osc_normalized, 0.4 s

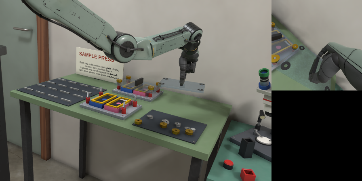R 738 -409 120, 1 0 -100, 100 1 1, 47, tips 20 11 149, 20 101 150, 8 54 76, -14 52 67. Camera -491 -542 431, 91 27 -31, 31 -95 8

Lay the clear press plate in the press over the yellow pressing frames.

[-0.241, 0.279, 0.041, 0.000, 0.006, -0.049, 0.44, 0.000, 0.000, 0.000, 0.000, 0.000, 0.000, 0.000, 0.000, 0.000, 0.000, 0.000, 0.000]
